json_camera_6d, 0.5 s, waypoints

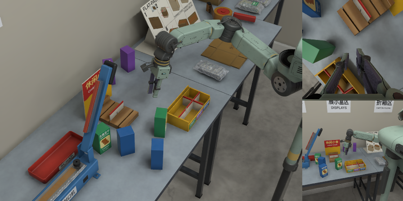R 14 -38 1774, -19 80 57, -35 -60 72, 20. Base. Camera 2098, 1 -74 -68
{"arm": {"position": [0.014, -0.038, 1.774], "rotation": [-0.919, 0.061, -0.390, -0.346, -0.599, 0.722], "gripper": 0.020}, "base": [0.000, 0.000, 0.000]}

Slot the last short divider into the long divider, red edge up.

{"arm": {"position": [-0.114, -0.038, 1.767], "rotation": [-0.567, 0.263, -0.781, -0.801, -0.400, 0.446], "gripper": 0.021}, "base": [-0.001, 0.000, 0.000]}
